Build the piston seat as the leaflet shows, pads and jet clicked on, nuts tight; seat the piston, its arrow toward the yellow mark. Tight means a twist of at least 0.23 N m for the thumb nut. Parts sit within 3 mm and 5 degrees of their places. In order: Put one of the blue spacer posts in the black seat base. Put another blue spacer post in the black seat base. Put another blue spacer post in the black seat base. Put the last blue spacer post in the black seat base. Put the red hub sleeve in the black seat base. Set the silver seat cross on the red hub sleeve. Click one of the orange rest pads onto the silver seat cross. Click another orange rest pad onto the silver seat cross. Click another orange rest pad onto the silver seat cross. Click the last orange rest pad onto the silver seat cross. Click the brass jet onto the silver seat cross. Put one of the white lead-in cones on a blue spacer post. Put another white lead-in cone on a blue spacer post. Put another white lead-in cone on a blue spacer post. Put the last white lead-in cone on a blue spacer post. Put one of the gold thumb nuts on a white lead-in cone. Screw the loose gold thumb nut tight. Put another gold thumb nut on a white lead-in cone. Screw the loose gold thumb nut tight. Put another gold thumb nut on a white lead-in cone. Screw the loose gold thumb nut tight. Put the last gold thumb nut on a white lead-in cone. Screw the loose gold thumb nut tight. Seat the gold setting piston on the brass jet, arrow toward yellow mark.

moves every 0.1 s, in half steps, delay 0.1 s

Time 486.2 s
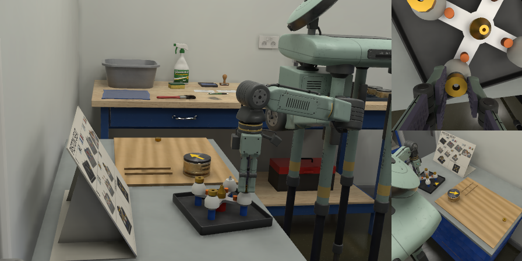C515 R541618554500600500517500599024e617577598

R500500500501612502500e501486504
R500500500501612502500
R500500500500614500500e498508497
R499500498500610500500e499504498
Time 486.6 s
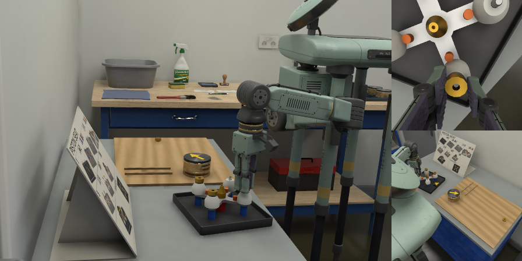C515 R541618554500600500576500565024e617577598

R499500498500612500500e500488503
R499500498500612500500e498492501
R499500498500614500500
R499500498500612500500e499518496
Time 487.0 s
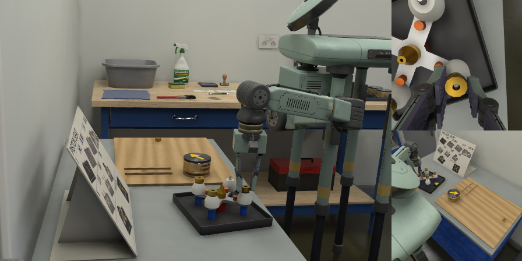C515 R541618554500600500598500482024e617577598

R499500498501608502500e496514495
R499500498501586502500
R498500501498558501500
R498500501498528501500
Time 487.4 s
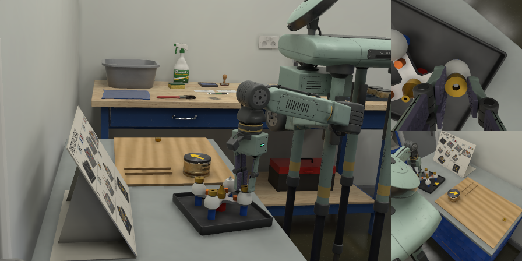C515 R541618554501600500565500424024e617580597

hold
hold
R500500500500484500514
R500500500500462500507e498490501
